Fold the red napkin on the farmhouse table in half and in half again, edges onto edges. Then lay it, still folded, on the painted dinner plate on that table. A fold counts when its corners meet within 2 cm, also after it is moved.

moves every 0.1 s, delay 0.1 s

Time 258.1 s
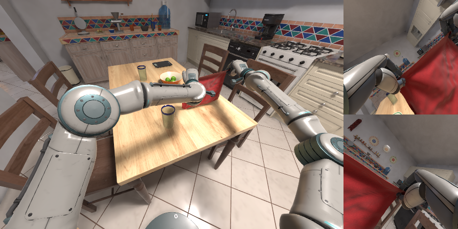C544 R586580422490567573489426566000t515546619i521557621m504555622r487552620l472554607e603575286 L526580396503567574498574433000t516455620i521442622m504447622r487449619l472447607e458540293

R511519475497495500500 L511519475497500500500e503497498
R511519475498495500500 L511518476497500501500
R511519476498495499500 L511520476497500501500
R511519476498495499500 L511520476498500500500
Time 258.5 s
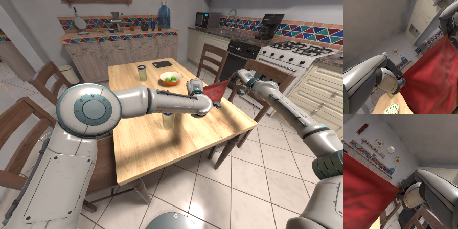C544 R591589411485570570484428568000t515546619i521557621m504555622r487552620l472554607e611580276 L531589386502570571498571430000t516455620i521442622m504447622r487449619l472447607e460539292

R511519476498495500500 L511520475498500500500
R511519476497496500500 L510519475497500500500
R511519476497496500500 L510519476497500500500
R511519476498495500500 L511519476
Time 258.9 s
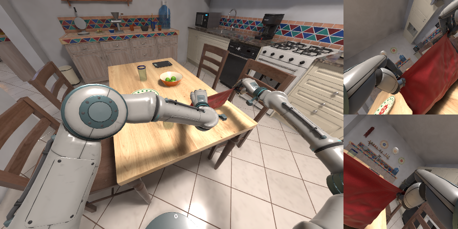C544 R595597400481572566480431569000t515546619i521557621m504555622r487552620l472554607e616584267 L535597375503572569498569428000t516455620i521442622m504447622r487449619l472447607e464538290

R511520476498495499500 L511519476498500500500
R511520476497495499500 L511520475497500501500e509503499
R511519477497495499500 L510518476497500501500e504508504
R511519478497496499500 L510518477497500500500e504510505
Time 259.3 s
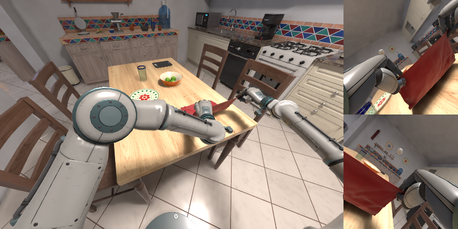C544 R599605390478575563474433570000t515546619i521557621m504555622r487552620l472554607e618585260 L539605365502574567497567426000t516455620i521442622m504447622r487449619l472447607e467539289

R510518478497496499500 L510518478497500500500e505509504
R510518477497496499500 L510518477497500500500e505511505
R511518477497496499500 L510517477497500500500e505513506
R510518478497496499500 L510518477496500500500e505514506
